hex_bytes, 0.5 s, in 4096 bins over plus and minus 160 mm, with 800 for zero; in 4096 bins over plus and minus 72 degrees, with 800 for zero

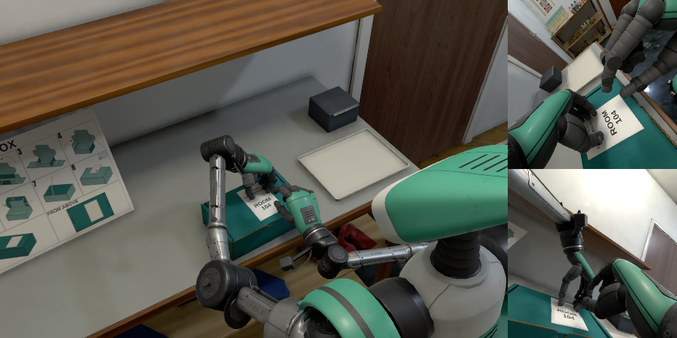R 51 968 879, -47 46 75, -11 -87 47, 7, tips 15 31 124, 15 63 125, 6 44 74, -10 40 66, -21 39 59. L 7 1018 948, 0 100 1, -84 0 -54, 30, tips 16 -25 125, 21 -70 125, 4 -70 125, -13 -71 122, -27 -72 109. Base. Camera 1110, 0 70 71, 100 1 0

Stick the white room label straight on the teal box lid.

321886649800800800BCB80078B80080086E80080080080080080080080080080090E7F06698008008009A97FF80E7F6800800800800800800800800800800800800800800800
